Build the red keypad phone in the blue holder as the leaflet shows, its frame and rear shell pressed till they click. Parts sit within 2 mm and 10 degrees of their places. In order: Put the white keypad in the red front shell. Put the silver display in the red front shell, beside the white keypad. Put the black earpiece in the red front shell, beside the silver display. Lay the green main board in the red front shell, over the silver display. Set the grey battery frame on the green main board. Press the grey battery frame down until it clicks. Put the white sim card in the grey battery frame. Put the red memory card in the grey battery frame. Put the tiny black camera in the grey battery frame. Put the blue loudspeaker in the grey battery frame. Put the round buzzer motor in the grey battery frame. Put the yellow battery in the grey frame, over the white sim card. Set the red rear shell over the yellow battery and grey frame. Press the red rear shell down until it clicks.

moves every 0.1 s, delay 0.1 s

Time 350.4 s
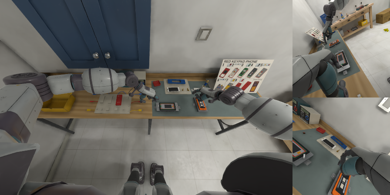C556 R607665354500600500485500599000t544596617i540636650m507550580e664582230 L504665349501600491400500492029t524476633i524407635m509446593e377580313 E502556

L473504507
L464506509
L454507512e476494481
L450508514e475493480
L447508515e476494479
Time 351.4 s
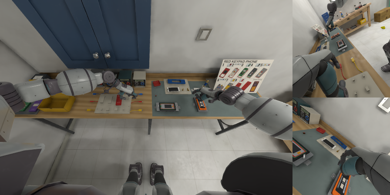C556 R607665354500600500485500599000t544596617i540636650m507550580e664582230 L460671361501600491400501492029t524476633i524407635m509446593e358577296 E502556

L452508513e489498487
L457509512e492499490
L467513509e496502494
L477516506
L488516503
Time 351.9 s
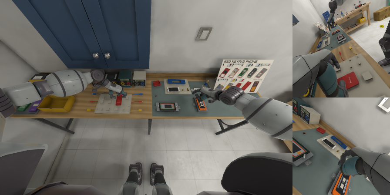C556 R607665354500600500485500599000t544596617i540636650m507550580e664582230 L438677366501600491400500492029t524476633i524407635m509446593e353577290 E502556

L496513502
L500507500
hold
L500500500
hold
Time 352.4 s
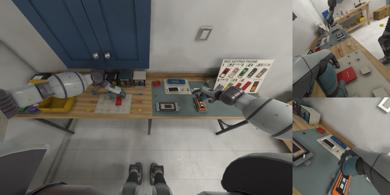C556 R607665354500600500485500599000t544596617i540636650m507550580e664582230 L436681366501600491400500492029t524476633i524407635m509446593e354579289 E502556

hold
L501507500
L501513501
L501516500
L500512500
L500508499
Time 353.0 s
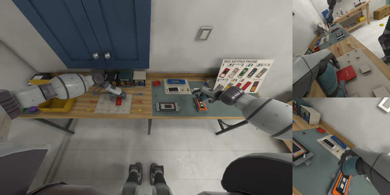C556 R607665353500600500485500599000t544596617i540636650m507550580e664582230 L437685367501600491400500492029t524476633i524407635m509446593e355581290 E502556

L500503500
hold
Lt500499500i500502500
Lt500495500i501505501
Lt500496500
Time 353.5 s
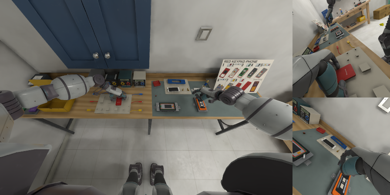C556 R607665354500600500485500599000t544596617i540636650m507550580e664582230 L437687367500600491400500492029t524476634i524408635m509446593e356582290 E502556

Lt500495500i501505500
Lt500499499i500501499
Lt500498498i500503498m500500497
Lm500501496
Lt500497499m500500496
Lm500500496
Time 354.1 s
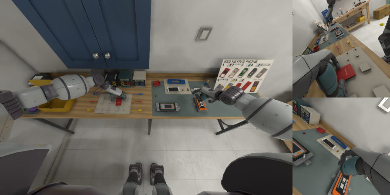C556 R607665354500600500485500599000t544596617i540636650m507550580e664582230 L437687367500600491400500492025t524474633i525410635m509446590e356582290 E502556

hold
Lm500500496
hold
hold
L500493500
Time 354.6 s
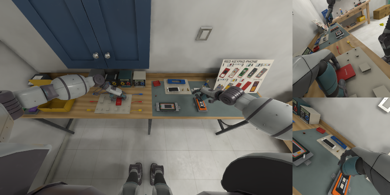C556 R607665354500600500485500599000t544596617i540636650m507550580e664582230 L437687367500600491400500492025t524474633i525410635m509446584e356582290 E502556

L501484500e495490499
L507473498e493485499
L516469495e494484500
L532474490500498500500e498489503
L545482486500496500500e503495507
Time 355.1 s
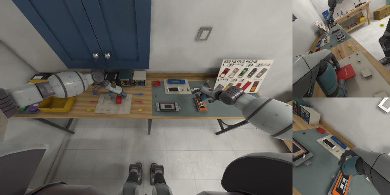C556 R607665354500600500485500599000t544596617i540636650m507550580e664582230 L440678366500600492400500492025t524474633i525410635m509446584e354578290 E502556

L553489483499494499500e507499510
L555490484499493499500e509499512
L554490485500491500500
L554491484500490500500
L554491482500490499500
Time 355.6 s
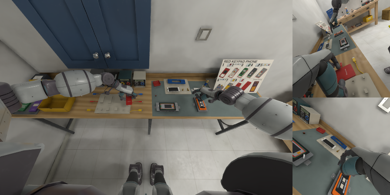C556 R607665354500600500485500599000t544596617i540636650m507550580e664582230 L465671359501600491402499481025t524474633i525410635m509446584e357576295 E502556

L553490483500491499500
L550490485500492500500e518505517
L546492486500494500500e519507517
L538493488500496499500e517508513
L530496490500498499500e514509510
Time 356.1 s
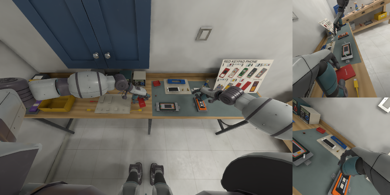C556 R607665354500600500485500599000t544596617i540636650m507550580e664582230 L491667351502600491406499467025t524474633i525410635m509446584e366579304 E502556

L521496494
L514498496501499500500
L507498498
hold
hold
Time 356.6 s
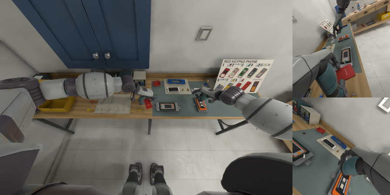C556 R607665354500600500485500599000t544596617i540636650m507550580e664582230 L501665348503600492407500464025t524474633i525410635m509446584e371582307 E502556

hold
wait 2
B500499500
B501497499
B502494498
B503491497
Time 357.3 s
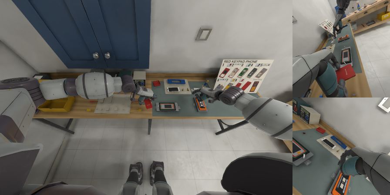C556 R607665354500600500485500599000t544596617i540636650m507550580e664582230 L501665348503600492407500464025t524474633i525410635m509446584e371582307 E502556

B503489496
B504486496
B505484495
B506481494
B507479493
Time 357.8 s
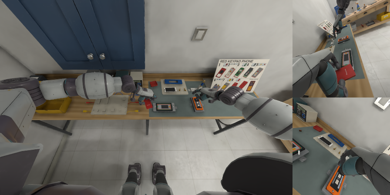C556 R607665354500600500485500599000t544596617i540636650m507550580e664582230 L501665348503600492407500464025t524474633i525410635m509446584e371582307 E502556

B507477493
B508475492
B508472491
B509470490
B509468490
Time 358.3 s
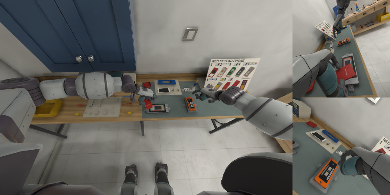C556 R607665354500600500485500599000t544596617i540636650m507550580e664582230 L501665348503600492407500464025t524474633i525410635m509446584e371582307 E502556

B510467490
B510465489
B511464489
B511463488
B512461488
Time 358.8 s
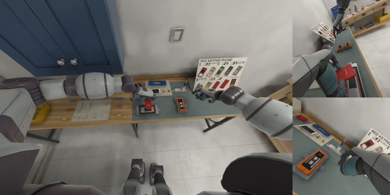C556 R607665354500600500485500599000t544596617i540636650m507550580e664582230 L501665348503600492407500464025t524474633i525410635m509446584e371582307 E502556

B512460487
B513459487
B513458487
B513457487
B512457486
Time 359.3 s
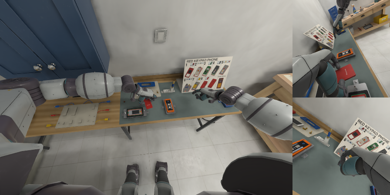C556 R607665354500600500485500599000t544596617i540636650m507550580e664582230 L501665348503600492407500464025t524474633i525410635m509446584e371582307 E502556

B512457486
B513457486
B513457486
B513457486
B513457487
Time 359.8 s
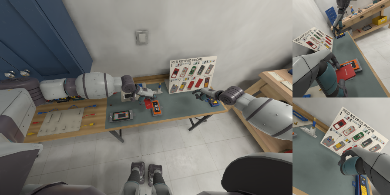C556 R607665354500600500485500599000t544596617i540636650m507550580e664582230 L501665348503600492407500464025t524474633i525410635m509446584e371582307 E502556

B513457487
B512458487
B512459487
B512460487
B512460487
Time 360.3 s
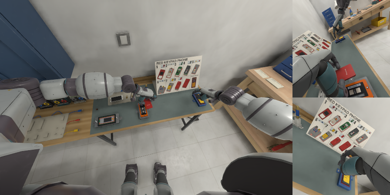C556 R607665354500600500485500599000t544596617i540636650m507550580e664582230 L501665348503600492407500464025t524474633i525410635m509446584e371582307 E502556

B512462488
B511463489
B510465489
B510467489
B510469490
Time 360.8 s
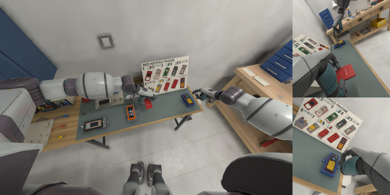C557 R607665354500600500485500599000t544596617i540636650m507550580e664582229 L501665348503600492407500464025t524474633i525410635m509446584e371582307 E502556

B509470491
B508472491
B508474492
B507476492
B507478493
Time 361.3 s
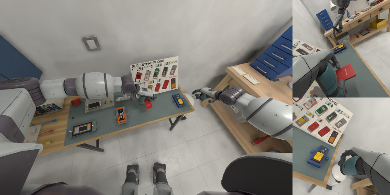C556 R606665354500600500485500599000t544596617i540636650m507550580e664582230 L501665348503600492407500464025t524474633i525410635m509446584e371582307 E502556

B506481494
B505484495
B504486496
B503488496
B503491497
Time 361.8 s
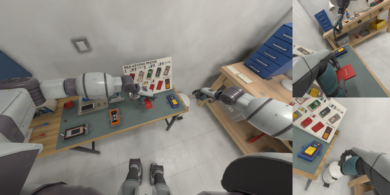C556 R607665354500600500485500599000t544596617i540636650m507550580e664582230 L501665348503600492407500464025t524474633i525410635m509446584e371582307 E502556

B502494498
B501496499
hold
hold
hold
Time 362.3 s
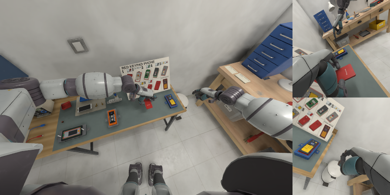C556 R607665354500600500485500599000t544596617i540636650m507550580e664582230 L501665348503600492407500464025t524474633i525410635m509446584e371582307 E502556

hold
hold
L506501502
L514503504
L525505508
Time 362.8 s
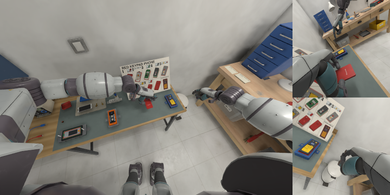C556 R607665354500600500485500599000t544596617i540636650m507550580e664582230 L503665348503600492407500464025t524474633i525410635m509446584e372582308 E502556

L533506511
L542507513
L547509515e543512523
L550509516
L551509516
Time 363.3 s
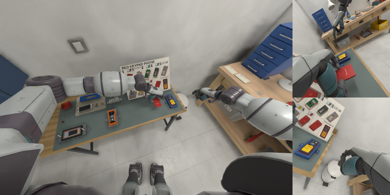C556 R607665354500600500485500599000t544596617i540636650m507550580e664582230 L522669354503600491407500464025t524474633i525410635m509446584e387588316 E502556

L551509516
L550509516e549509516
L546508515
L540509513
L531512510
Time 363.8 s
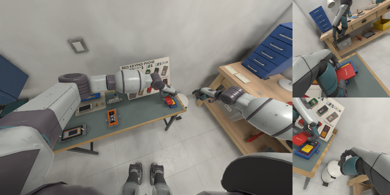C556 R607665354500600500485500599000t544596617i540636650m507550580e664582230 L546673363503600491407500464025t524474633i525410635m509446584e412593326 E502556

L522513507
L511513503
L504511501
L500507501
hold
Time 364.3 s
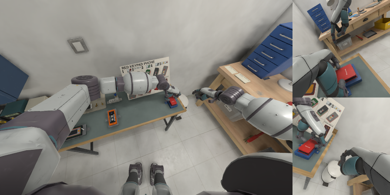C556 R607665354500600500485500599000t544596617i540636650m507550580e664582230 L554679365503600492407500464025t524474633i525410635m509446584e423597327 E502556

L500500500
hold
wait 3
L500503500498500499500
L499506500496500499500
L499507500496500499500
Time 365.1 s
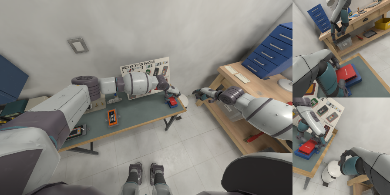C556 R607665354500600500485500599000t544596617i540636650m507550580e664582230 L554680365504600491407500464025t524474633i525410635m509446584e423597326 E502556

L500505500i500503499m500500499
L500503499t500499500i500501500
L500502499t500501500i500499500m500500501
Lm500500501
Lt500502500i500498500
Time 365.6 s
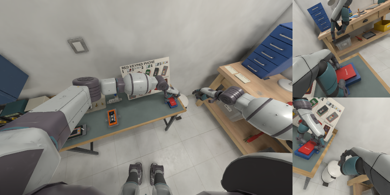C556 R607665354500600500485500599000t544596617i540636650m507550580e664582230 L554682365505599488407500464025t524474633i525410635m509446583e424599326 E502556

Lt500502500
Lt500502500i500498500m500500504
Lm500500506
Lm500500506
Lm500500504
Lm500500503
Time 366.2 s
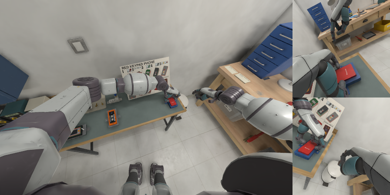C556 R607665354500600500485500599000t544596617i540636650m507550580e664582230 L554682365505599488407500464029t524477633i525407635m509446590e424599326 E502556

hold
hold
L500492500e498493504
L499483500
L492472497
L482468492t499502503i499498503
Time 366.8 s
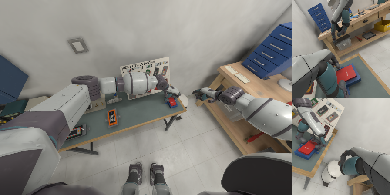C556 R607665354500600500485500599000t544596617i540636650m507550580e664582230 L554679365505599488407500464030t524477633i525407635m509446593e423596327 E502556

L466473485t496505509i498496508
L453483480t496508514i497494513e450488489
L445491476t499509515i498493514e445489484
L445491476i499495509e445488481
L448492477t501502504
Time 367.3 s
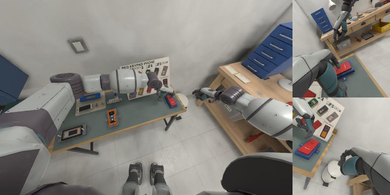C556 R607665354500600500485500599000t544596617i540636650m507550580e664582230 L537668357505599489407500464042t521485648i521399650m509446593e402590323 E502556

L453492479t500501501
L461493483t500499500
L468495486t500500499
L477498490
L485499493
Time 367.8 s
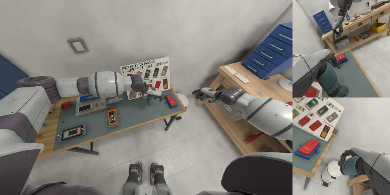C556 R607665354500600500485500599000t544596617i540636650m507550580e664582230 L515664347505599489407501464045t522487652i521397653m509446593e381586313 E502556

L493499496
hold
hold
hold
hold
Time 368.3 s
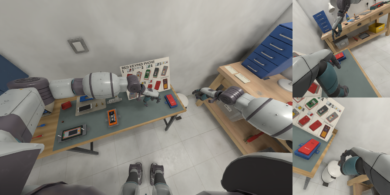C556 R607665354500600500485500599000t544596617i540636650m507550580e664582230 L511663345505599488407500464045t522487652i521397653m509446593e377585311 E502556

R492501499
R483502497
R469504495499500500500
R459505494498500500500
R449506493497500499500
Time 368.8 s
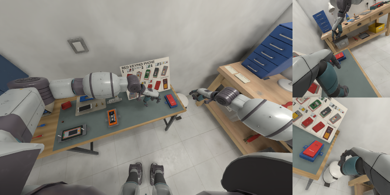C556 R598666352500600499485501599000t544596617i540636650m507550580e662586231 L511663345504599488407500464045t522487652i521397653m509446593e377585311 E502556

R444506492497501499500
R442506492497501499500
R446507492497500499500
R454509493
R463512494498500500500
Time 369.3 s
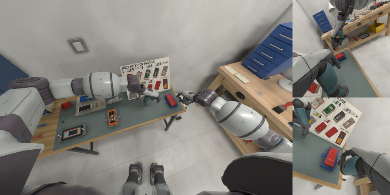C556 R571670348501600494486506599000t544596617i540636650m507550580e651606237 L511663345504599488407500464045t522487652i521397653m509446593e377585311 E502556

R477515496e486517506
R489517498
R497515500
R499513500
R500512500
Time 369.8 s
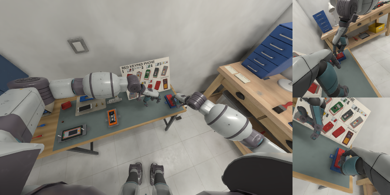C556 R563677347501600493486507599000t544596617i540636650m507550580e643615239 L511663345505599488407500464045t522487652i521397653m509446593e377585311 E502556

R501516499
R501519499
R501522500
R501524500495500498500
R501525501
